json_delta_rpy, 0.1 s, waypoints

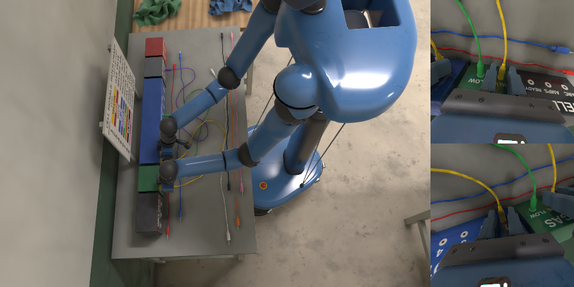R 563 168 906, 20 26 -94, 0 96 27, 27. L 561 294 904, 21 0 -98, 1 100 0, 27. Base. Camera 276 700 2343, 4 -38 -92, -100 4 -6

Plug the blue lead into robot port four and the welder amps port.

{"right": {"position": {"x": -15.9, "y": -18.0, "z": 25.1}, "rotation": {"roll": 0.0, "pitch": 0.1, "yaw": -0.5}}, "left": {"position": {"x": -16.3, "y": 4.3, "z": 25.0}, "rotation": {"roll": -0.1, "pitch": 0.0, "yaw": -0.2}}}
